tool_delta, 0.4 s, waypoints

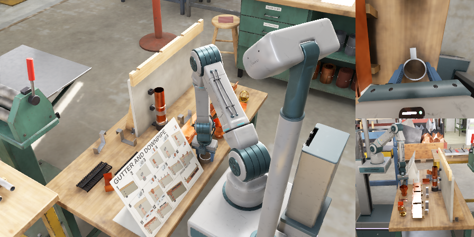R 86 1194 1153, 5 99 13, 93 0 -37, 57. Base. Camera 1211, -2 64 77, 100 4 0

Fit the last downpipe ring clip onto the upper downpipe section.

R503501477500500500490
